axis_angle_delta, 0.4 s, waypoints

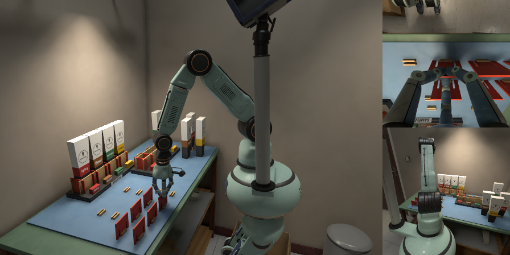R 336 204 78, 0 0 -100, 50 87 0, 4, tips 0 -10 146, 7 3 147, -11 6 147. Base. Camera -100 1114 693, 31 -91 -29, -95 -32 1

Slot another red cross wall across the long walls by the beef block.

position: 0.1 -0.1 2.6; gripper: 2.4; thumb: 0.0 2.3 -1.5; index: -2.8 -1.5 -2.4; middle: 3.1 -1.7 -2.5
